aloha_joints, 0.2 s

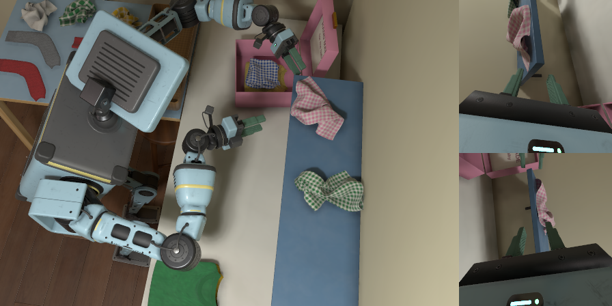R joints 122 19 -80 115 21 -68 -14, 560 82 1134, 84 52 -17, 15 9 99, 40. L joints 111 62 -63 84 123 -47 -130, 665 309 1118, 62 -72 -31, -19 24 -95, 48. Torso joints 370. Base. Camera 578 -639 2399, -7 43 -90, 99 13 -1
[1.938, 1.076, -1.098, 1.466, 2.154, -0.813, -2.276, 0.44, 2.132, 0.327, -1.393, 2.012, 0.373, -1.181, -0.237, 0.36, 0.370, 0.000, 0.000, 0.000]

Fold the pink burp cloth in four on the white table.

[1.934, 1.048, -1.103, 1.450, 2.138, -0.799, -2.274, 0.44, 2.132, 0.327, -1.393, 2.012, 0.372, -1.180, -0.237, 0.36, 0.370, 0.000, 0.000, 0.000]
